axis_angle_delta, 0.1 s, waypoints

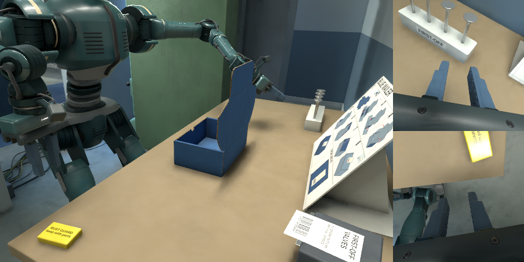R 359 -384 922, 1 1 -100, 21 -98 0, 30. L 595 446 935, 72 45 -53, 53 -85 -1, 30. Base. Camera 882 -622 1210, -50 78 -39, 84 55 2

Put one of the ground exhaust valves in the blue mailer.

right position: 0.0 0.0 0.0
left position: 0.0 0.0 0.1
base: 1.4 4.5 -2.1
